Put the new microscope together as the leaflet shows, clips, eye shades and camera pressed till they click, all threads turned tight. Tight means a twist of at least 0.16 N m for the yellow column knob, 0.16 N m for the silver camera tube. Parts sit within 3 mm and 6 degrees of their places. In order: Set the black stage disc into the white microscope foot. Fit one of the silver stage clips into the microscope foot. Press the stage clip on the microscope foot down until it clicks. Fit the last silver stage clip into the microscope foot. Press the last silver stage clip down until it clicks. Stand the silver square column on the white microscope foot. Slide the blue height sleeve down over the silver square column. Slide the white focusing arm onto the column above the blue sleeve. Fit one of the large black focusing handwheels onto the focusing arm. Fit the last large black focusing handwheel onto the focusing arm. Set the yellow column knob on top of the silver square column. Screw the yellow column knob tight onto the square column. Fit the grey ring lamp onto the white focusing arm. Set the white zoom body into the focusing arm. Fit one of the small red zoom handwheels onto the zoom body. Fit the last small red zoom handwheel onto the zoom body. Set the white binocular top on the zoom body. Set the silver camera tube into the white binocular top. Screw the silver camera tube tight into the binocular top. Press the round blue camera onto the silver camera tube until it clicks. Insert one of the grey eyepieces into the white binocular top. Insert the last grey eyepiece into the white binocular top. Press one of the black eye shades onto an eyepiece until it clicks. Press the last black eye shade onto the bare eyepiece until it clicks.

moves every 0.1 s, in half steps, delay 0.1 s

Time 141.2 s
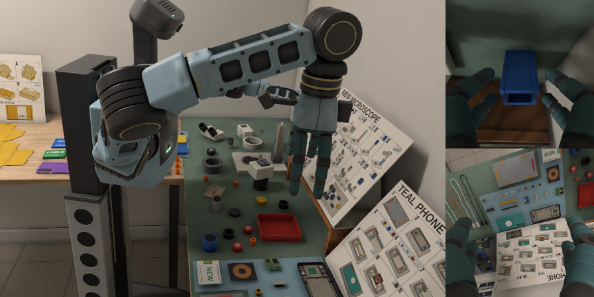C527 R542575386500600500513500599112t519434631i519566631m481566631r481434631e471550381 L603667574515590460594500534060t518538631i519462631m481462631r481538631e519604591

Lt500488500m500512500
Lm500508500
Lt500495499i500508498m500508498r500492498
Lt500490498i500516496m500516496r500484496
Lt500484495i500525492m500525492r500476492
Li500525492m500524492r500476492
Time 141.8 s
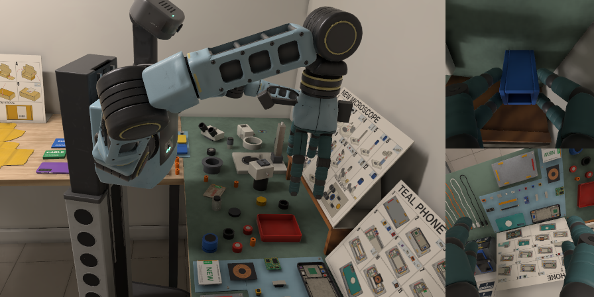C527 R542575386500600500513500599112t519434631i519566631m481566631r481434631e471550381 L603667574515590460594500534037t518526631i519473631m481473631r481527631e519604591

hold
hold
L496474499
L493450499500498500500
L484422496501494501500
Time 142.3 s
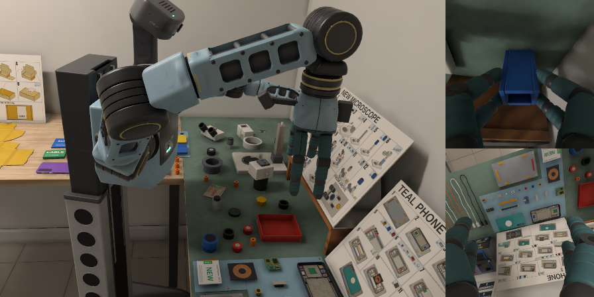C527 R542575386500600500513500599112t519434631i519566631m481566631r481434631e471550381 L603666574515590460594500534037t518526630i519473631m481473631r481526631e519604591

L469406494501486501500
L449386488503476503500e443452550
L432370482504464504500
L422358478506456506500
